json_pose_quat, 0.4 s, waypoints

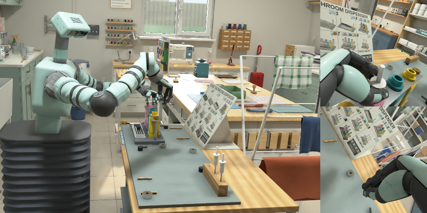R 496 -262 273, 0 0 -100, 94 34 0, 0, tips 12 34 104, 20 40 105, 5 41 105. L 501 142 174, -28 -86 -43, -94 34 -7, 19, tips 13 -20 104, 20 -52 106, 6 -51 105. Base. Camera 209 -1785 631, 17 96 -24, 99 -16 5
{"right": {"position": [0.496, -0.262, 0.273], "rotation": [0.000, -0.574, -0.819, -0.001], "gripper": 0.000, "thumb": [0.012, 0.034, 0.104], "index": [0.020, 0.040, 0.105], "middle": [0.005, 0.041, 0.105]}, "left": {"position": [0.501, 0.142, 0.174], "rotation": [0.417, 0.469, -0.705, 0.330], "gripper": 0.019, "thumb": [0.013, -0.020, 0.104], "index": [0.020, -0.052, 0.106], "middle": [0.006, -0.051, 0.105]}, "base": [0.000, 0.000, 0.000]}

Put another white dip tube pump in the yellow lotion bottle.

{"right": {"rotation": [0.001, -0.574, -0.819, -0.001], "thumb": [0.012, 0.037, 0.103], "middle": [0.005, 0.039, 0.104]}, "left": {"gripper": 0.041, "thumb": [0.013, -0.013, 0.104], "index": [0.020, -0.066, 0.106], "middle": [0.006, -0.066, 0.105]}}
